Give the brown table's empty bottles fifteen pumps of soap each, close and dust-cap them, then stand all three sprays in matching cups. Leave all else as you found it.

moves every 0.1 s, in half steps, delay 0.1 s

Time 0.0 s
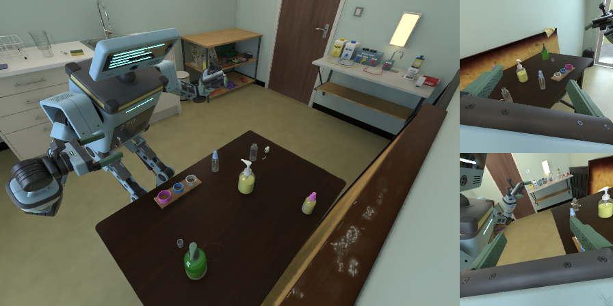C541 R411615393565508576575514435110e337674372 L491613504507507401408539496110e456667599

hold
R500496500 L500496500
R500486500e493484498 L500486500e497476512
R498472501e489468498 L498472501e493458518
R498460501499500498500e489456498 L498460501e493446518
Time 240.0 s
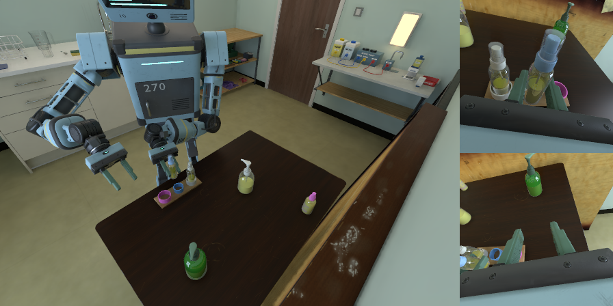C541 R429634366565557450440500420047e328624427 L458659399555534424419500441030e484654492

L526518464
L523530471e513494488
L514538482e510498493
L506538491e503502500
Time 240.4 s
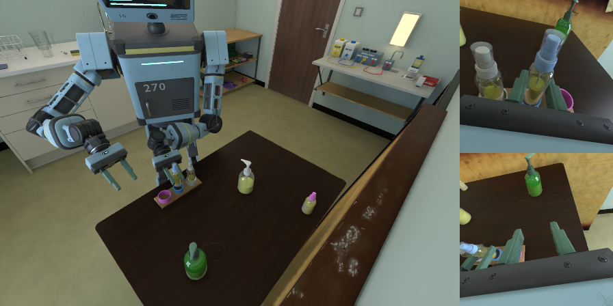C541 R429634366565558450440500420047e328624427 L462665393555534424419500441030e486653489

L500536497e498502504
L498524501
L498514501
L500508500
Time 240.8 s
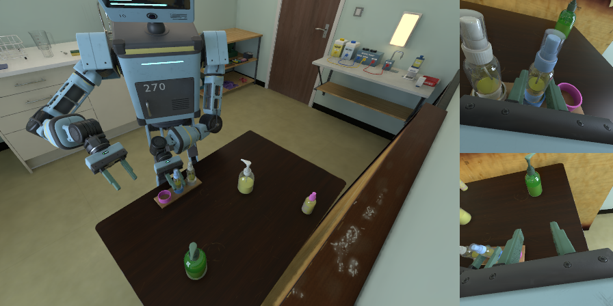C541 R429634366565557450440500420047e328624427 L462670393555534424419500441030e486654490

hold
hold
hold
hold
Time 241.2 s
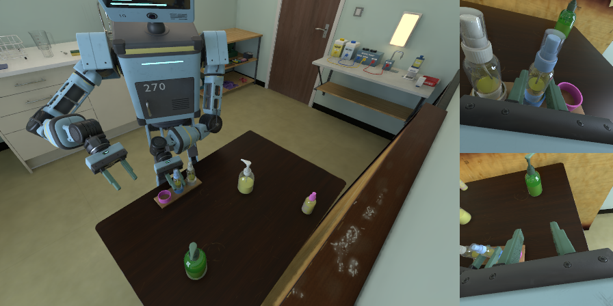C541 R429634366565558450440500420047e328624427 L462670393555534424419500441030e486654490

hold
hold
L500500500
hold
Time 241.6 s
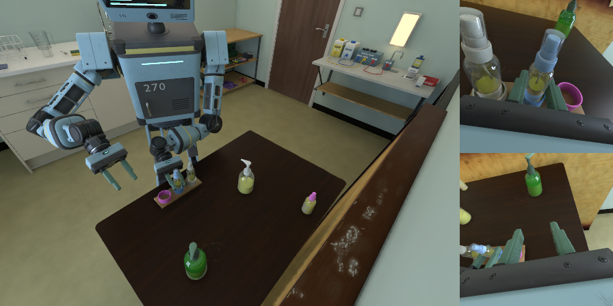C541 R429634366565558451440500420047e328624427 L462670393555534424419500441030e486654490

hold
hold
L500500500500500500514
hold
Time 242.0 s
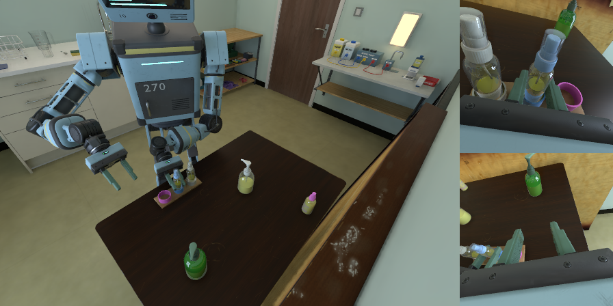C541 R429634366565557450440500420047e328624427 L462670393555534424419500441034e486654490

hold
hold
hold
L496500505
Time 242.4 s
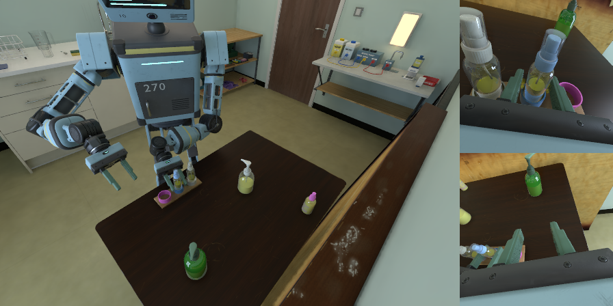C541 R429634366565557450440500420047e328624427 L462670393555534424419500441044e486654490

L491498511
L484490522
L478482534
R494500495 L476480545e495510521
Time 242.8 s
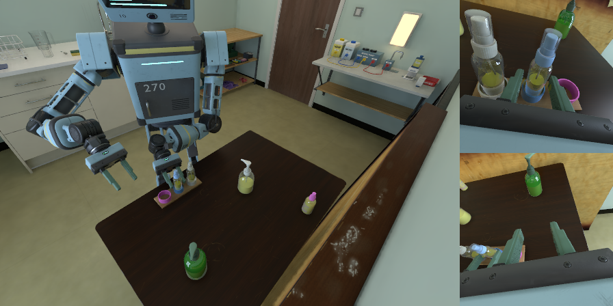C541 R429634366565557451440500420047e328624427 L459668398555534424419500441044e484655493

R485498486500502500500 L482480553e503510525
R470492470500504500500 L498488558501502502500e517514537
R455488456500504500500 L516496563501504502521e534518547
R436484440500506500500 L537508567502504499500e553518556
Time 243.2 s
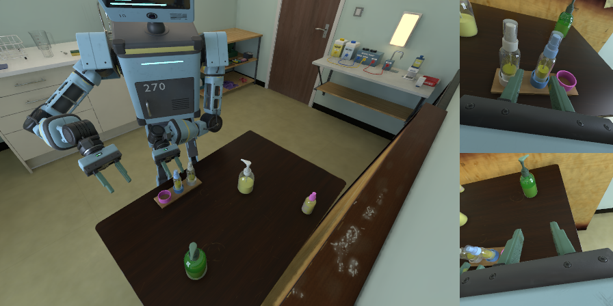C541 R423633360564558449438500422047e325621427 L458665410553535423418499443048e488658501

R423480428500506500500 L552516568502504499500e568516562
R415478421500506500500 L561518567501506502500e575510566
R415480421500508500500 L564520567501506502500e578502570
R417474430500508500500 L570516558500506500500e581492564
